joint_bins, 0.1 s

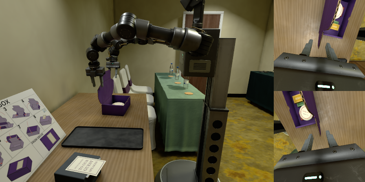R joints 101 13 -119 57 -61 34 -128, 667 -153 1045, -1 26 -97, 100 -1 -2, 44. L joints 107 11 -135 61 -45 43 -118, 670 165 1046, -2 -25 -97, -100 1 2, 44. Torso joints 820. Base. Camera 246 1196 1299, 15 -95 -26, -99 -16 1

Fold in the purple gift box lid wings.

123 125 127 125 131 125 128 46 120 128 137 125 120 119 121 45 129 128 128 128
